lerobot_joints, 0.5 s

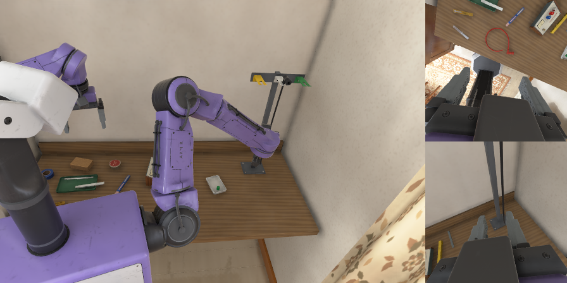R joints 147 3 -72 121 140 -60 -106, 392 -681 387, 72 -53 -46, -57 -82 6, 37. L joints 132 1 76 66 92 119 -157, 482 -63 466, 0 0 -100, 0 -100 0, 94. Torso joints 817. Base. Camera -275 -143 986, 70 -34 -63, -36 -93 10
{"right_j1.pos": 146.7, "right_j2.pos": 3.1, "right_j3.pos": -72.1, "right_j4.pos": 120.6, "right_j5.pos": 139.8, "right_j6.pos": -59.7, "right_j7.pos": -105.6, "right_grip.pos": 39, "left_j1.pos": 131.6, "left_j2.pos": 0.7, "left_j3.pos": 76.4, "left_j4.pos": 66.1, "left_j5.pos": 91.8, "left_j6.pos": 118.7, "left_j7.pos": -157.5, "left_grip.pos": 100, "t1.pos": 817.2, "forward.pos": 0.0, "left.pos": 0.0, "turn_left.pos": 0.0}

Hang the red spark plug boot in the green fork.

{"right_j1.pos": 147.2, "right_j2.pos": 1.7, "right_j3.pos": -55.7, "right_j4.pos": 127.5, "right_j5.pos": 137.8, "right_j6.pos": -48.5, "right_j7.pos": -89.8, "right_grip.pos": 39, "left_j1.pos": 131.6, "left_j2.pos": 0.6, "left_j3.pos": 76.5, "left_j4.pos": 66.0, "left_j5.pos": 91.8, "left_j6.pos": 118.7, "left_j7.pos": -157.4, "left_grip.pos": 100, "t1.pos": 817.2, "forward.pos": 0.0, "left.pos": 0.0, "turn_left.pos": 0.0}
